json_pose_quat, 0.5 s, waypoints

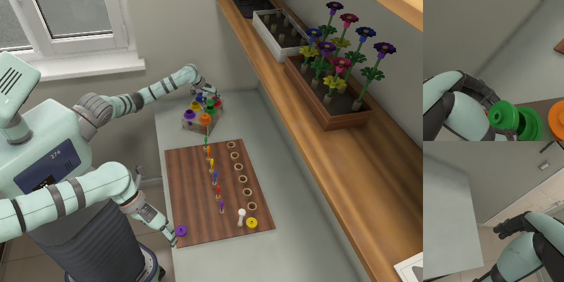R 481 38 363, 0 0 -100, 100 0 0, 81, tips 13 -10 103, 18 89 104, 3 90 105. L 154 779 144, 0 0 -100, -69 -72 0, 39, tips 14 -11 105, 17 -62 105, 4 -62 105. Base. Camera 782 -175 1096, -37 57 -74, 83 55 1
{"right": {"position": [0.481, 0.038, 0.363], "rotation": [0.000, -0.707, -0.707, 0.000], "gripper": 0.081, "thumb": [0.013, -0.010, 0.103], "index": [0.018, 0.089, 0.104], "middle": [0.003, 0.090, 0.105]}, "left": {"position": [0.154, 0.779, 0.144], "rotation": [0.001, -0.929, 0.371, 0.000], "gripper": 0.039, "thumb": [0.014, -0.011, 0.105], "index": [0.017, -0.062, 0.105], "middle": [0.004, -0.062, 0.105]}, "base": [0.000, 0.000, 0.000]}

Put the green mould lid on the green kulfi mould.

{"right": {"position": [0.481, 0.039, 0.363], "rotation": [0.000, -0.707, -0.707, 0.001]}, "left": {"position": [0.155, 0.781, 0.113], "rotation": [0.001, -0.927, 0.375, 0.000], "gripper": 0.024, "thumb": [0.014, -0.026, 0.103], "index": [0.018, -0.053, 0.103], "middle": [0.004, -0.057, 0.104]}}
